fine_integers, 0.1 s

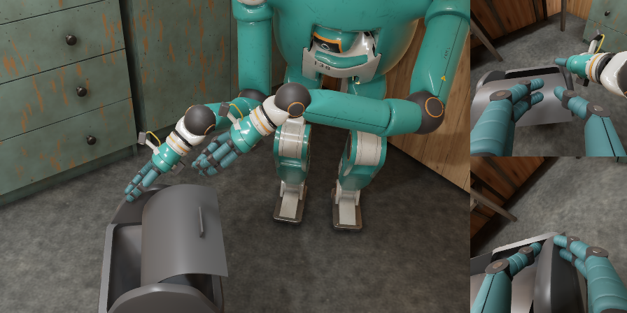R 542 -452 477, 47 -60 -64, -87 -23 -43, 22, tips 0 -19 146, 12 15 146, -12 24 147. L 555 -280 604, 22 -76 -61, -98 -17 -14, 15, tips 0 17 145, 12 -15 147, -12 -15 147. Camera 1411 -69 1312, -78 -13 -62, -16 99 0
54226,-45186,47663,19978,-18693,12625,2153,0,-1894,14573,1151,1549,14650,-1152,2389,14656,55493,-27978,60431,18331,-16508,10218,1456,0,1664,14530,1152,-1502,14671,-1151,-1502,14671

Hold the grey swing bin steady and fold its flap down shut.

54103,-45343,47647,19939,-18700,12627,696,0,-1045,14277,1152,1072,14496,-1151,1949,14568,55489,-27982,60132,18331,-16510,10217,1491,0,1699,14499,1152,-1539,14683,-1151,-1539,14683
